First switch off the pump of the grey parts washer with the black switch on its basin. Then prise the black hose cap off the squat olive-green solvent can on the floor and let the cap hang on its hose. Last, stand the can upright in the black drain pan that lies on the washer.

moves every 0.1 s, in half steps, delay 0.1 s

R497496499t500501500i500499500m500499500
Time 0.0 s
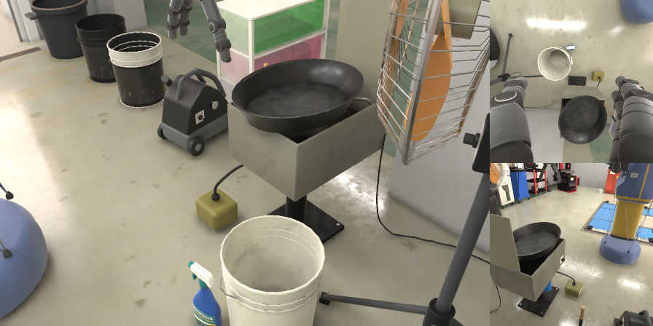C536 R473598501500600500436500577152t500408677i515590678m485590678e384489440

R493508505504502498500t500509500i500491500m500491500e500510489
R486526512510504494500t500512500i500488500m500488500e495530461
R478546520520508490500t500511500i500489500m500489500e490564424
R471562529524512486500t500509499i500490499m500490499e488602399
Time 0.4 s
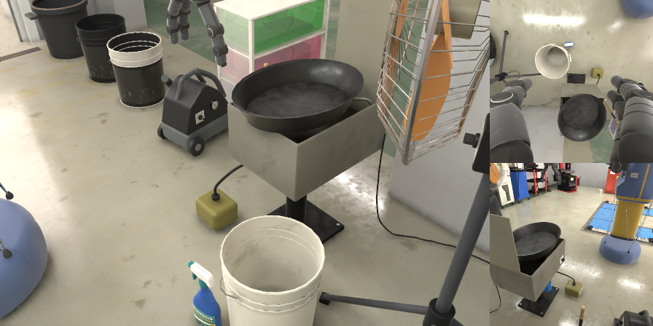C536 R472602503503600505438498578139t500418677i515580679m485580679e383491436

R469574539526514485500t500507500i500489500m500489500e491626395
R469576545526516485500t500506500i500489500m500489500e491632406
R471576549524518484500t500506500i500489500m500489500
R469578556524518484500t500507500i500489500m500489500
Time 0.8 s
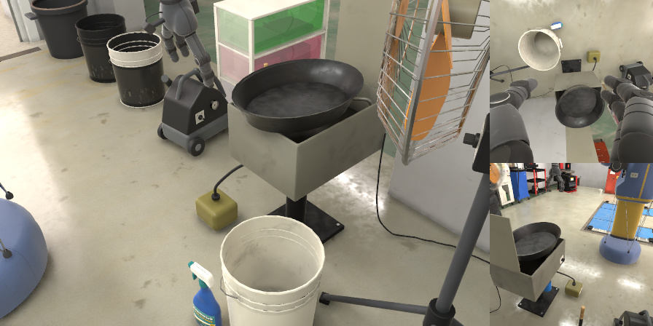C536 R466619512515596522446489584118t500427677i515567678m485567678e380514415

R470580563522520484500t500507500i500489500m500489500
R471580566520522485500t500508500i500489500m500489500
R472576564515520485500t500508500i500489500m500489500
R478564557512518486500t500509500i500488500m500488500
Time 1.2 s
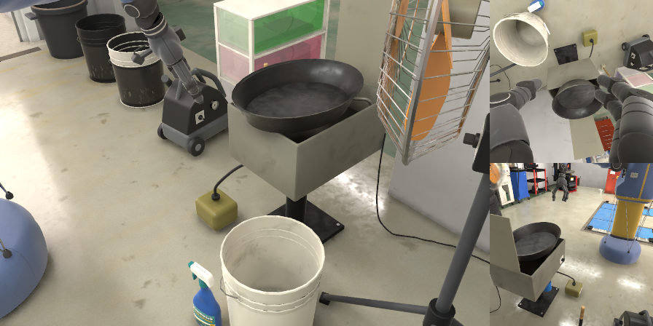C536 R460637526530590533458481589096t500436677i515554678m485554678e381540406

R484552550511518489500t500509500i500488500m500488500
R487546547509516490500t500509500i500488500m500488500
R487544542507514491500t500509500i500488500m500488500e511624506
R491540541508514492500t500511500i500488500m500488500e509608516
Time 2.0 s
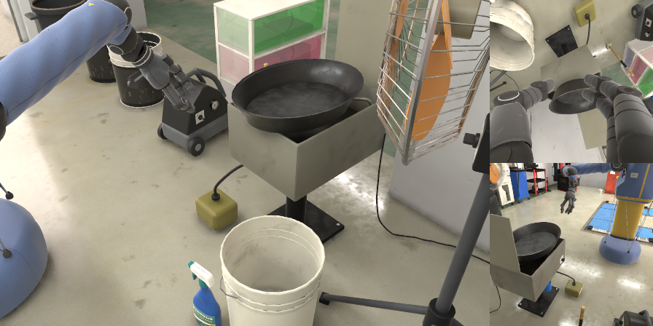C536 R455657545548581534476475594052t500458677i515532678m485532678e387589411

R492558564505524487500t500506498i500494498m500494498
R491562567505528487500t500503500i500499500m500499500
R493562570505530487500t500502500
R493564572505530485500e512594590
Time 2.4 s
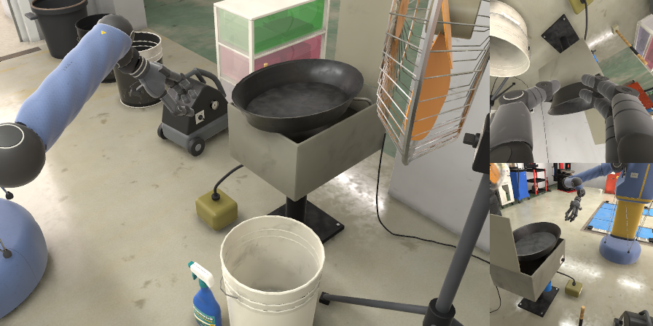C536 R454671559560575528491472595036t500468676i515526677m485526677e389618426

R497564575505530485500i500501500m500501500e512582595
R500562574504532483500e500592598
R500562574504532483500e501574591
R501558569505532485500e519530577
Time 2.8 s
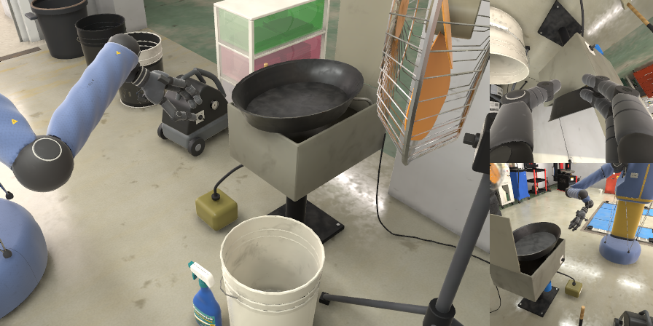C536 R454687577574566514512467594036t500470677i515528678m485528678e391640448

R505554563505530485500e541490572
R508552560504528483500e555466579
R511550558503528481500e554466592
R516552558503530481500e545482607
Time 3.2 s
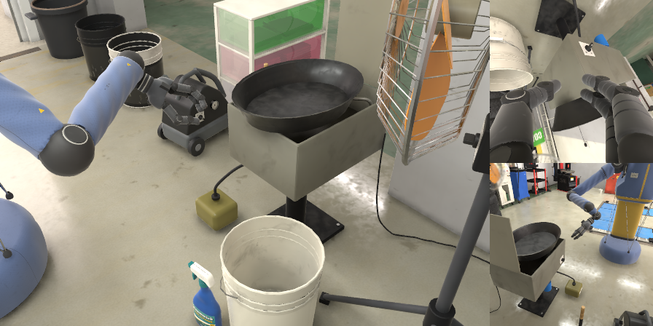C536 R456699591582557498529462588036t500470677i515528678m485528678e396645468

R518552560503530481500e530498618
R520550559503530481500e519506622
R523550555505530481500e509510624
R524550553504530479500e499512626
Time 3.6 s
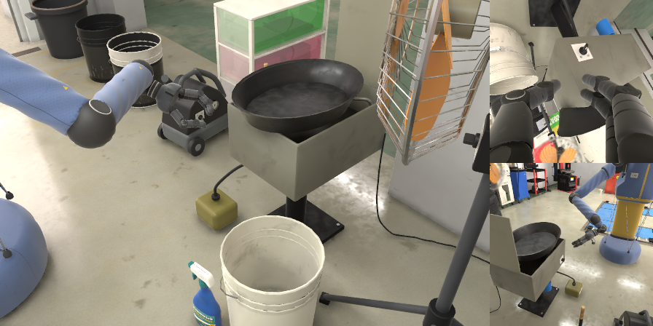C536 R460710604587544479542455578036t500470677i515528678m485528678e403644493

R525548550502530480500e492512627
R526546547504530479500e484512628
R527546543504528479500e476510629
R530546540504528479500
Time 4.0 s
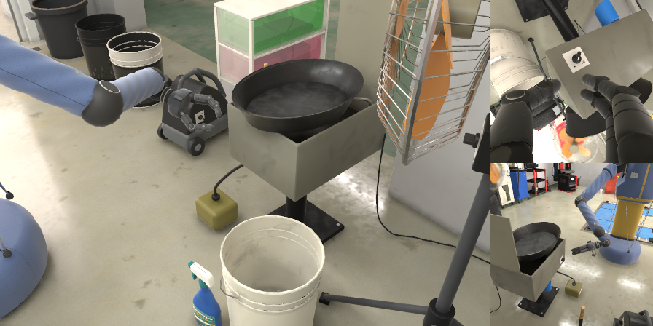C536 R467720614586530460550444566036t500470677i515528678m485528678e401646522

R531544539504528479500
R529542533503524481500
R526536526504520483500
R521530519503516486500e439506614
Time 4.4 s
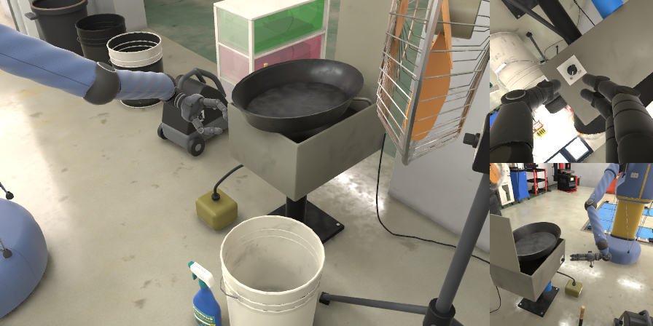C536 R473728622581518445552435556036t500470677i515528678m485528678e391647552

R516524517502512488500e435506603
R510516509503508492500
hold
R498504496501500502500
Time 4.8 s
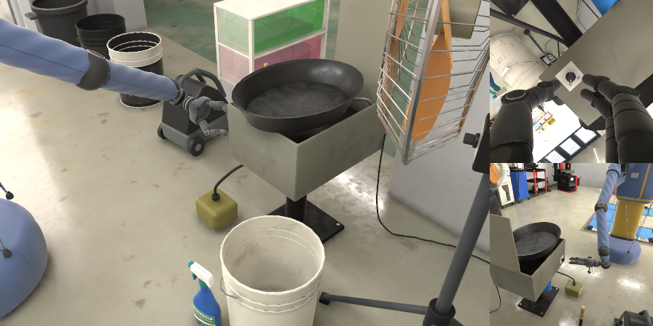C536 R477732626576511436551429548036t500470677i515528678m485528678e378648574

hold
R496500500
hold
hold
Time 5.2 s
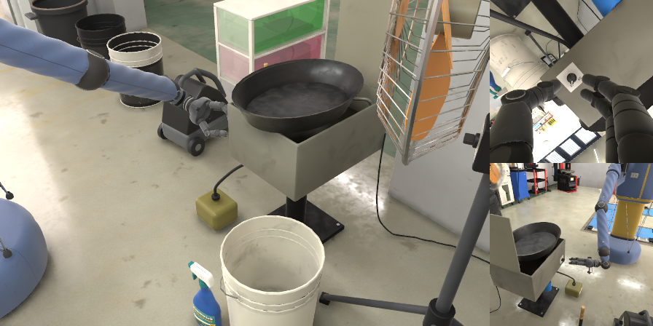C536 R477733626576511436551429548036t500470677i515528678m485528678e378648575

hold
R497494497
R496492495
R497494497
hold
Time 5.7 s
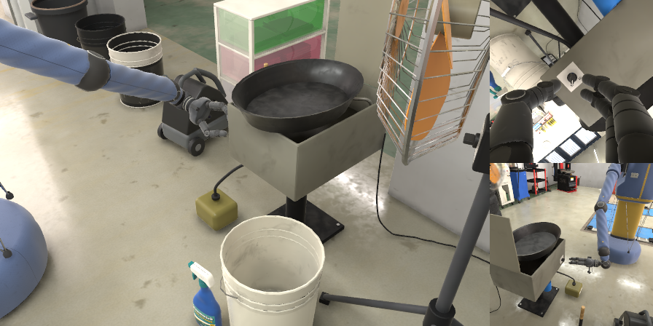C536 R477732625576511436551429548036t500470677i515528678m485528678e379648573

hold
R500494496t500501500i500499500m500499500
R513494484t500502500
R526494469t500507498i500495499m500495499
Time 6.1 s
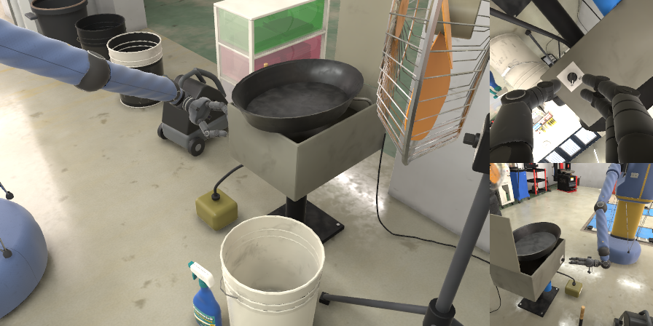C536 R477732625576511436551429548036t500470677i515528678m485528678e379648573

R533492465t500502500i500499500m500499500
R529492466t500507498i500494499m500494499
R523494473t500501500i500499500m500499500
R519498479t500499501i500500501m500500501
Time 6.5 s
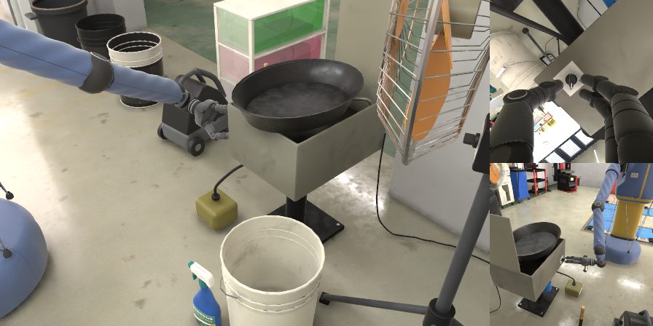C536 R484732618576512436551429548028t500474676i515525678m485525678e383647568

R515498485i500502501m500502501
R514498486t500497501
hold
R499496498
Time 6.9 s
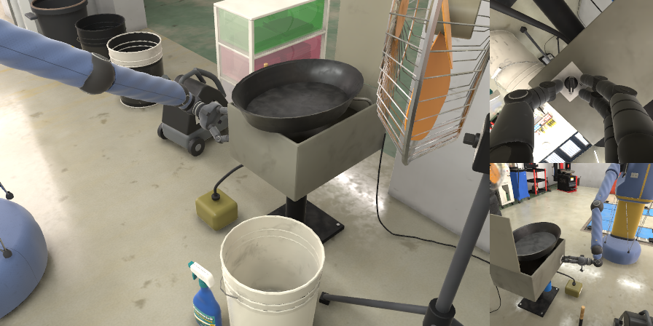C536 R488732614576511436551429548029t500474677i515525678m485525678e384647567

R497496499t500505500i500495500m500495500
hold
Rt500505500i500494500m500494500
Rt500505500i500494500m500494500
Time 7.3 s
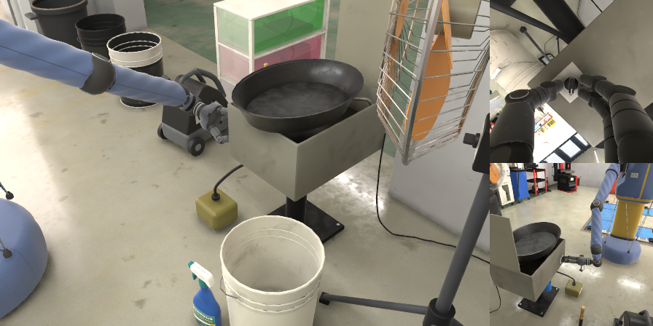C536 R489732614576511436551429548023t500476677i515522678m485522678e384647566

Rt500505500i500494500m500494500
Rt500505500i500494500m500494500
Rt500505500i500494500m500494500
Rt500500499i500494500m500494500
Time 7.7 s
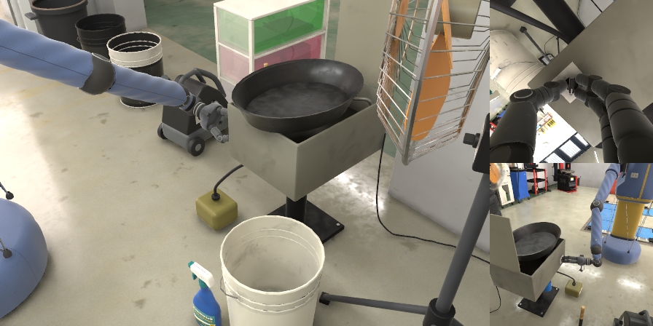C536 R489732614576512436551429548012t500482677i515516678m485516678e384647566

Rt500503499i500497499m500497499
Rt500508497i500494497m500494497
Rt500513495i500491495m500491495
Rt500514494i500489495m500489495
R497496499496500502500i500488495m500487495
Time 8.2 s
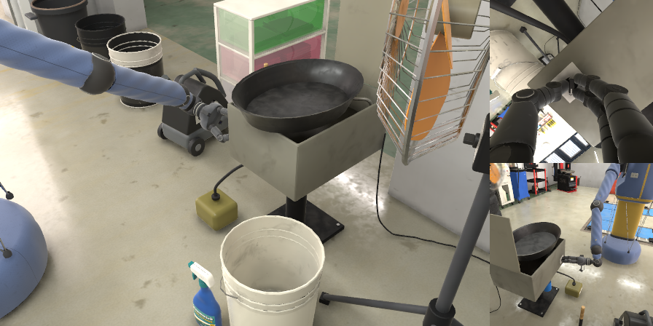C536 R489732614576512436551429548005t500486676i515513678m485513678e384647566

R497496499482496514500t500512495
R497496499465494530500
R497496499447492548500e482492540
R497496499432490561500
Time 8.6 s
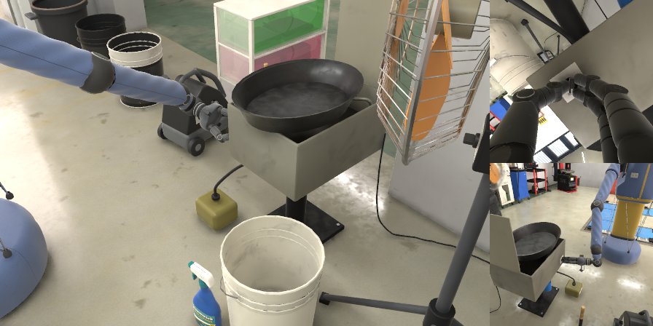C536 R489732614576511436557443559004t500486675i515513678m485513678e384646568

R497496499426488566500
R497496499422488567500
R499498498424488567500
R498498496429488562500
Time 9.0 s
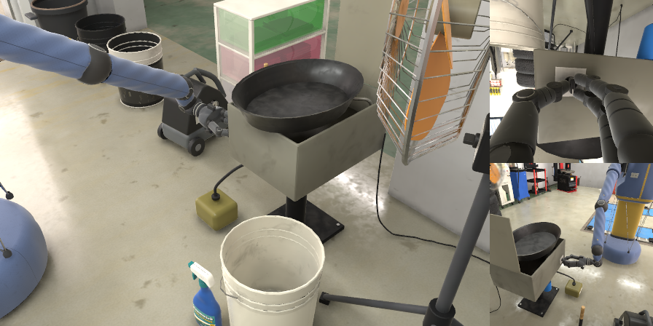C536 R489732614576511436564502577005t500487675i515513678m485514679e379644578

R498496496440490553500e486502514
R498496496454492541500e510506483
R500496494475496523500
R500496496492498508500m500486493
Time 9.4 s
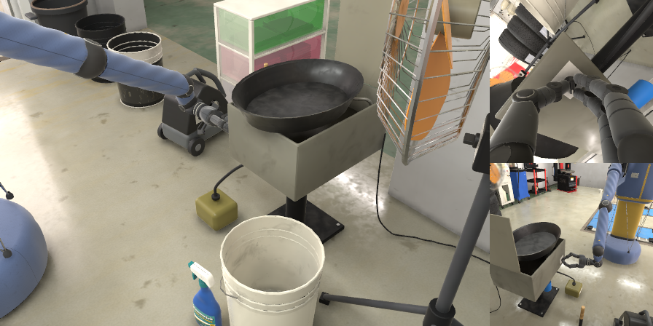C536 R489732615576511436542567561005t500486675i515513678m485514679e376643583

Re504504490
hold
R500494496
Rt500509497i500491497m500490496
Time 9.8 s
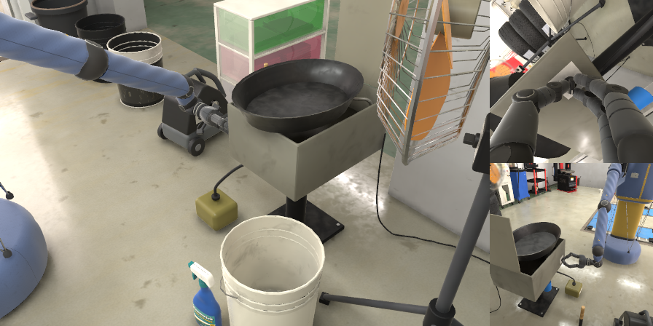C536 R488732615575511435540571558005t500486675i515513678m485513679e376643582

Rt500503499i500497499m500497499
Rt500499500i500501500m500501500
R500494496t500498500i500502500m500502500
Rt500496500i500503500m500503500
Rt500495500i500504499m500504499
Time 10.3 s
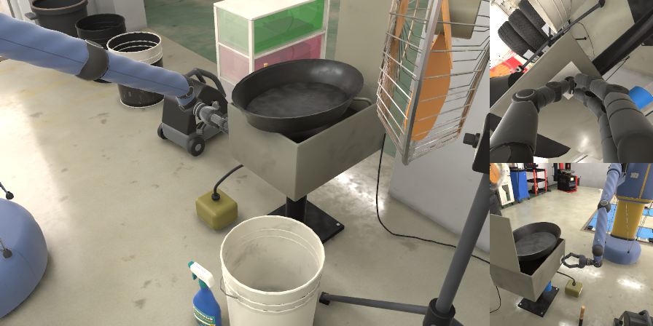C536 R488733615576511435539571558007t500485675i515515679m485515679e377643582

Ri500503500m500503500
Rt500496501i500502500m500502500
R497494499t500492501i500505500m500506500
R484494513t500482502i500513500m500513500
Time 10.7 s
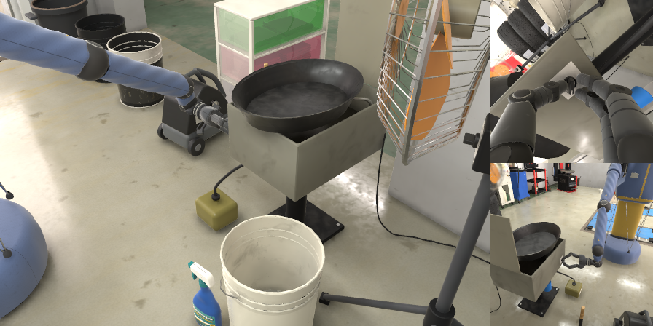C536 R489733614576511436539571559014t500482675i515518678m485518679e377643581

R470494528t500471501i500520500m500520500
R464498533506500504500t500483500e484498520
R462504529515502509500t500494500
R466508518521504515500m500504499
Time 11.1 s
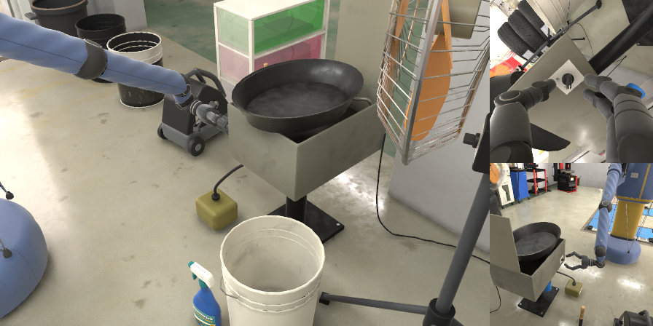C536 R484733620576513436538570560055t500457677i515535678m485535679e375643584

R472510510527506517500
R476510504529506518500
R477510501530506520500
R478508498528506521500
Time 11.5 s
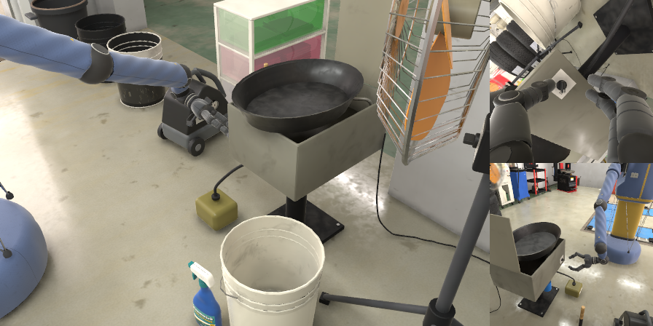C536 R478736623572531438533564570057t500459677i515538678m485539678e383643573

R480508498528504521500e517518447
R480508498530504520500e513520447
R480506493529504523500
R480506493529502523500
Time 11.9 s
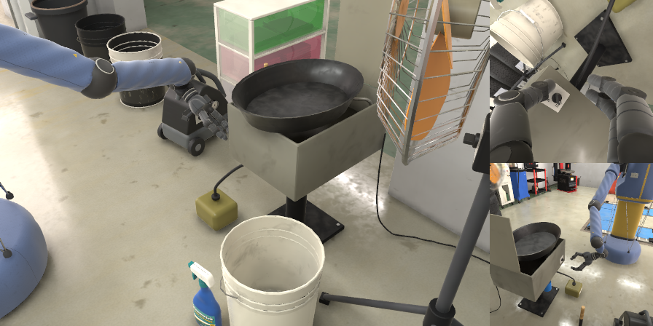C536 R473740623562558447525550583057t500460677i515539678m485539678e387648559

R481506491528502521500
R483506490528504521500
R481506491529504523500
R482506488528502521500
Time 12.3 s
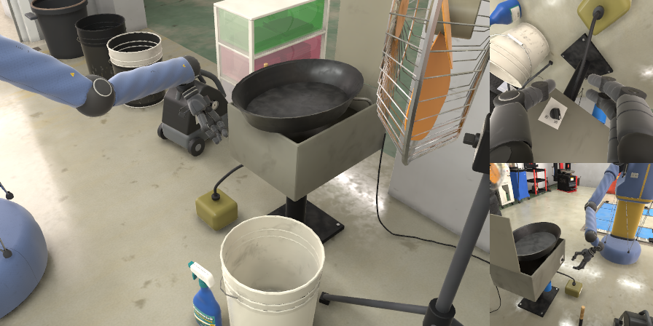C536 R469743622552575458519537591057t500460677i515539678m485539678e387655546

R482506488528502521500
R482506488529502523500
R482504488529502523500e497514458
R485506489528502521500
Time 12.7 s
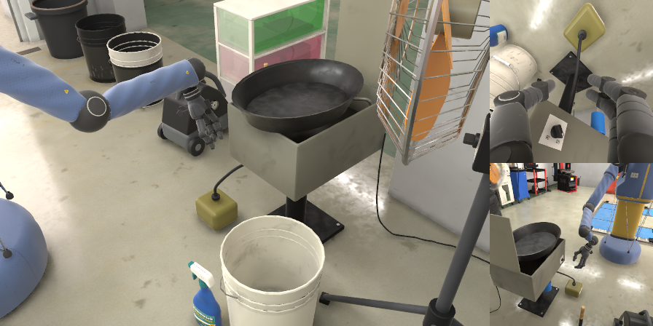C536 R464746620535591478516518597057t500460677i515539678m485539678e385662535

R485504491526504520500
R488502492520502516500
R493500494513502510500
R494500496507502506500
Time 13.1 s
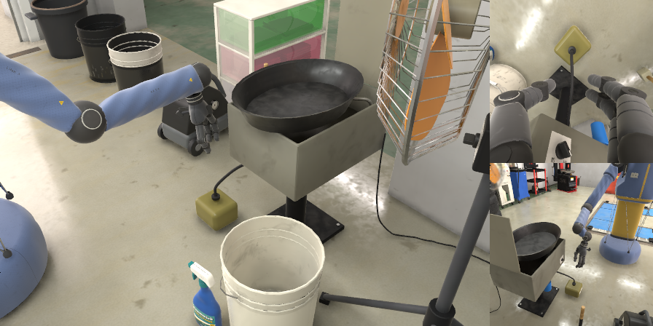C536 R460747619522597494516502599057t500460677i515539678m485539678e384664528

hold
hold
hold
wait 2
R500496504
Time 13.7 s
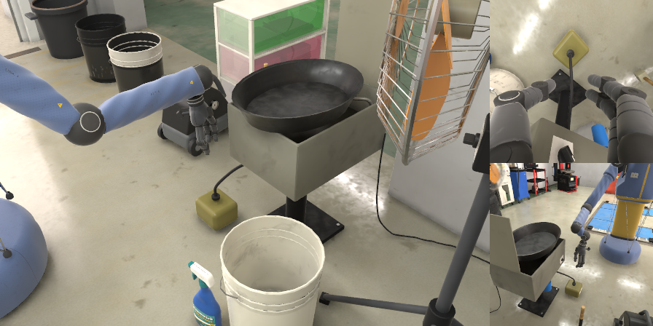C536 R460748618519598497517500599057t500460677i515539678m485539678e384665526

hold
hold
R497496499
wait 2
R497502499e503504501
